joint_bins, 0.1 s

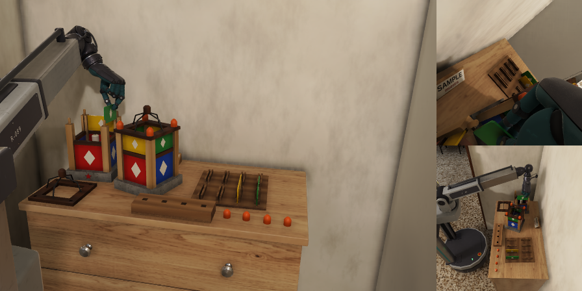R joints 3 104 287 -39 -112 80, 759 -143 1175, -17 3 -99, -15 -99 0, 0, tips 15 40 122, 24 54 121, 6 53 123, -8 29 63, -17 31 56. Torso joints 693. Base. Camera -541 -407 1492, 94 -6 -33, -5 -100 3

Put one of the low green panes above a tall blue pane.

128 128 129 128 129 127 0 128 128 128 128 128 128 128 128 128 128 128 128 128 128 128 128 128 128 128
